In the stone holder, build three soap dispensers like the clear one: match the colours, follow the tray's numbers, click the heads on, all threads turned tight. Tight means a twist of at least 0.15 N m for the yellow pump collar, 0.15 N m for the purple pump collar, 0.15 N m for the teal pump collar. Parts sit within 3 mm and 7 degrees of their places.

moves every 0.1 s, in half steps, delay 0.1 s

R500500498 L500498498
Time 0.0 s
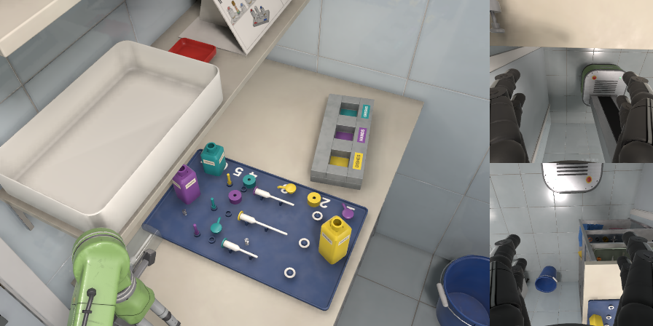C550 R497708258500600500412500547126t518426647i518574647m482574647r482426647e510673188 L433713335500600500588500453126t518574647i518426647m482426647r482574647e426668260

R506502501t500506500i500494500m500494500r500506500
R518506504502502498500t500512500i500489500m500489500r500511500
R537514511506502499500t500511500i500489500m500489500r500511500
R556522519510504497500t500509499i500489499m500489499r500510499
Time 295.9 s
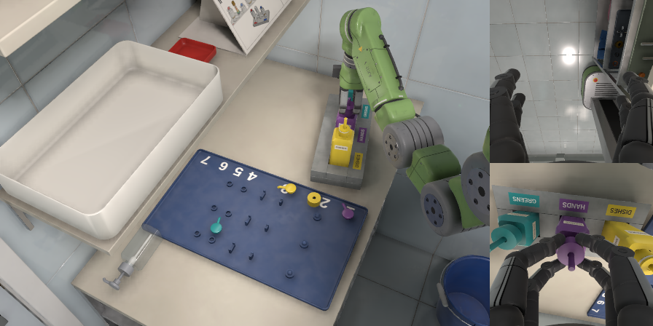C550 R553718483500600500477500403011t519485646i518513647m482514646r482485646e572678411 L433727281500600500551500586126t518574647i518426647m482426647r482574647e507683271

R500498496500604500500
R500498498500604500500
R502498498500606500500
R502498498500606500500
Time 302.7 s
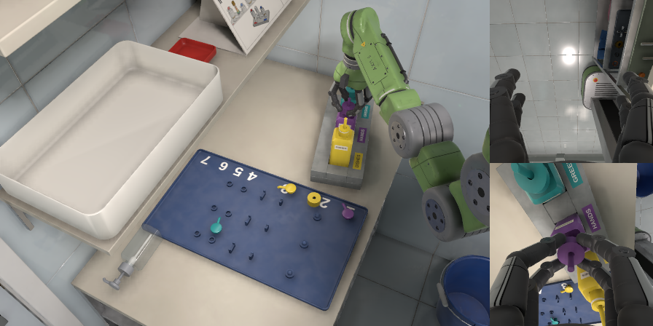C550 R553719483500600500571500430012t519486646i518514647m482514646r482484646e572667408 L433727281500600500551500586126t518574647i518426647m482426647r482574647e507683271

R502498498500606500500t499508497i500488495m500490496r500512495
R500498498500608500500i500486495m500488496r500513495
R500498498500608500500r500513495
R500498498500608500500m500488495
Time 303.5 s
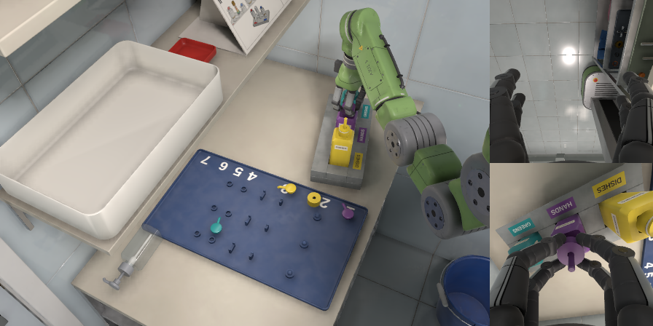C550 R553719483500600500431500428011t519487646i518514647m482513646r482485646e572675410 L433727281500600500551500586126t518574647i518426647m482426647r482574647e507683271

R500498498502608500500
R500498498500606500500e499508506
R502498498500606500500
R502498496500608500500e500500500 Le498502500
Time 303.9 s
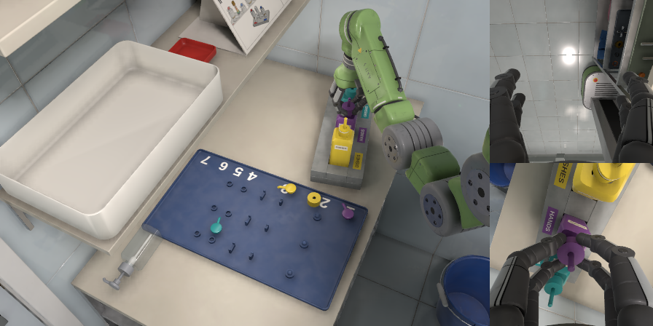C550 R553719483500600500400500498011t519487646i518514647m482513646r482485646e572679411 L433727281500600500551500586126t518574647i518426647m482426647r482574647e507683271

R502498496500608500500e500496498
R500498496500608500500e498498500
R502498498502608500500e500504502
R502498498502608500500e500504502
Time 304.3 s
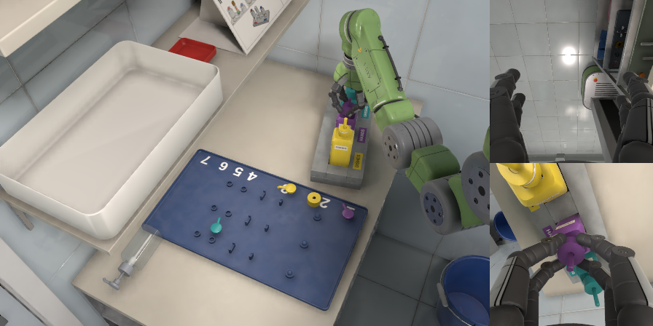C550 R553719483500600499429501570011t519487647i518514647m482513646r482485646e572679411 L433727281500600500551500586126t518574647i518426647m482426647r482574647e507683271

R502498498500608500500e500500502
R500498496500606500500e498502504
R500498496500606500500t499507496i500488495m500490496r500512495
R500498496500576500500t500503498i500494498m500496498r500505498
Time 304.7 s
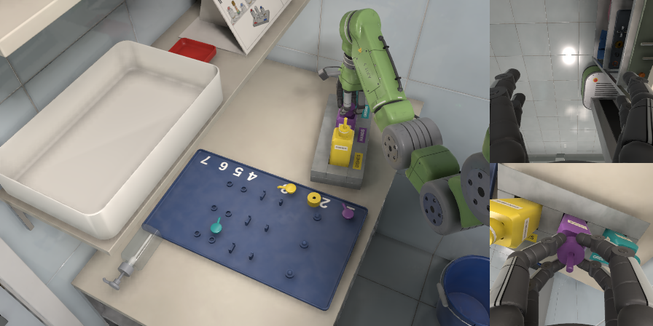C550 R553719483500600500510500599011t519487646i518514647m482513646r482485646e572681412 L433727281500600500550500586126t518574647i518426647m482426647r482574647e507684271

R502498498500534500500t500499500i500501500m500501500r500499500
hold
Rt500499500i500502500m500501500r500499500
R500498496t500498500i500502500m500502500r500498500
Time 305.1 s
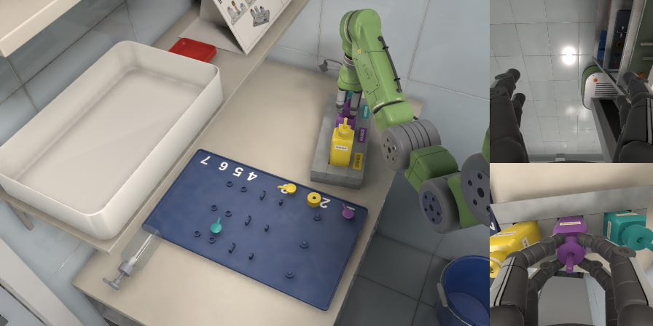C550 R553719483500600500534500594014t519485647i518515647m482515646r482483646e572681412 L433727281500600500550500586126t518574647i518426647m482426647r482574647e507684271

Rt500496500i500504500m500504500r500496500
Rt500492500i500508500m500508500r500492500
Rr500494500
Rt499496500i500504500m500504500r500498500
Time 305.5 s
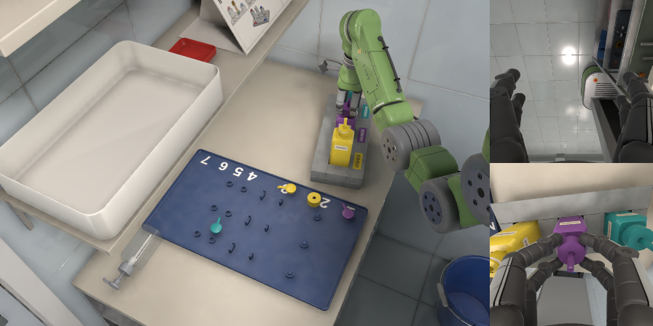C550 R553719483500600500534500594023t519480647i518519647m482519646r482479646e572681412 L433727281500600500551500586126t518574647i518426647m482426647r482574647e507684271

hold
R500498498502470500500
R500498498502428500500
R502498496500404500500
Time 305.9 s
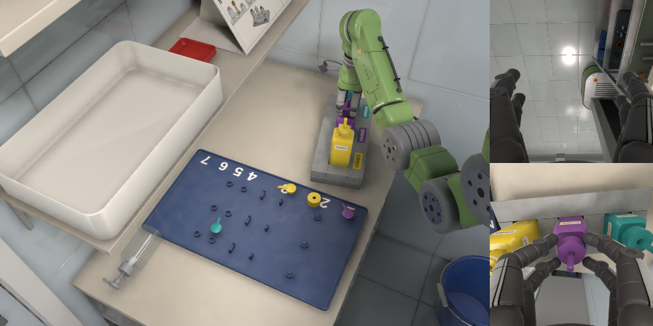C550 R553719483500600500526500596031t518477647i518523647m482523646r482477646e572681412 L433727281500600500551500586126t518574647i518426647m482426647r482574647e507684271

R502496496500398500500
R500498498500396500500
R500498498500396500500
R500498498500398500500
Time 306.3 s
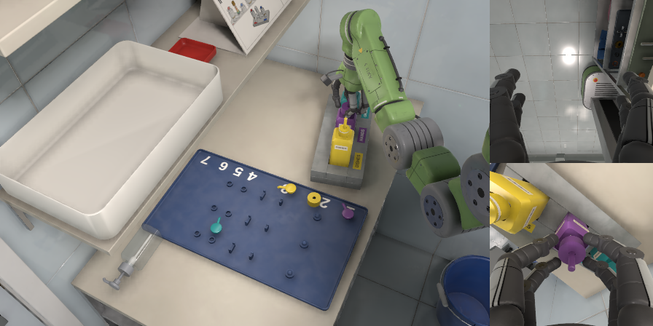C550 R553719483500600500454500589031t518477647i518523647m482523646r482477646e572678411 L433727281500600500551500586126t518574647i518426647m482426647r482574647e507684271

R502498498500398500500
R502498496500396500500
R502498496500396500500
R500498498500398500500
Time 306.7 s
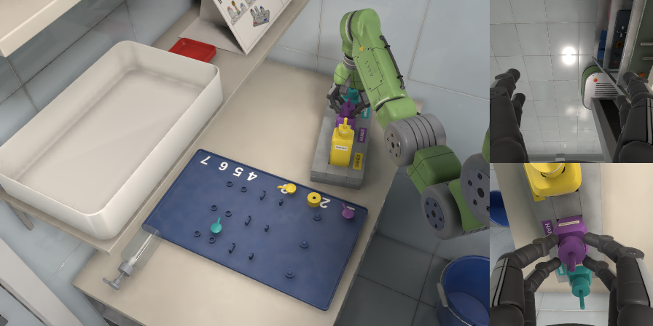C550 R553719483500600500405500533031t518477647i518523647m482523646r482477646e572675410 L433727281500600500551500586126t518574647i518426647m482426647r482574647e507684271

R500496498500398500500
R500496498500398500500
R500498496500396500500
R502498498502396500500
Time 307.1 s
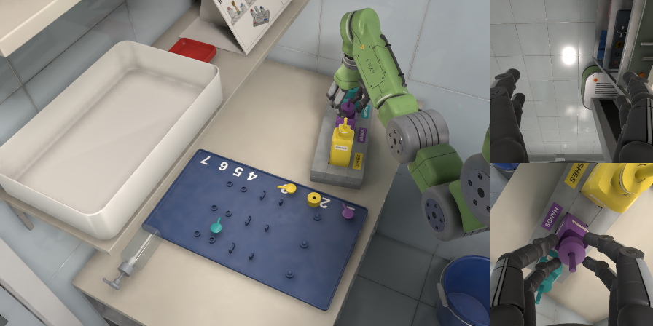C550 R553719483500600499409500459031t518477647i518523647m482523646r482477646e572671409 L433727281500600500551500586126t518574647i518426647m482426647r482574647e507684271

R502498498500398500500
R502498498500398500500
R500498496500396500500
R500498496500396500500e498496500
